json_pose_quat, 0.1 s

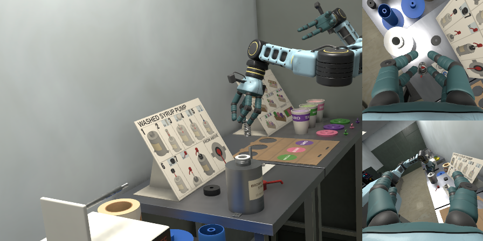R 426 -61 1306, -13 99 -7, 89 9 -44, 112, tips 19 -66 131, 19 66 131, -19 66 131, -19 -66 131. L 377 505 1056, 15 36 -92, 93 -36 1, 17, tips 19 17 131, 19 -16 131, -19 -18 132, -19 18 131. Base. Camera -540 1659 1389, 70 -68 -21, -71 -70 -9
{"right": {"position": [0.426, -0.061, 1.306], "rotation": [0.600, -0.595, -0.428, -0.322], "gripper": 0.112, "thumb": [0.019, -0.066, 0.131], "index": [0.019, 0.066, 0.131], "middle": [-0.019, 0.066, 0.131], "ring": [-0.019, -0.066, 0.131]}, "left": {"position": [0.377, 0.505, 1.056], "rotation": [0.108, -0.808, -0.555, -0.165], "gripper": 0.017, "thumb": [0.019, 0.017, 0.131], "index": [0.019, -0.016, 0.131], "middle": [-0.019, -0.018, 0.132], "ring": [-0.019, 0.018, 0.131]}, "base": [0.000, 0.000, 0.000]}

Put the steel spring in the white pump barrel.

{"right": {"rotation": [0.600, -0.594, -0.428, -0.322]}, "left": {"position": [0.345, 0.562, 1.059], "rotation": [0.103, -0.836, -0.511, -0.171], "thumb": [0.019, 0.016, 0.131], "index": [0.019, -0.017, 0.131], "middle": [-0.019, -0.011, 0.130], "ring": [-0.019, 0.012, 0.129]}}
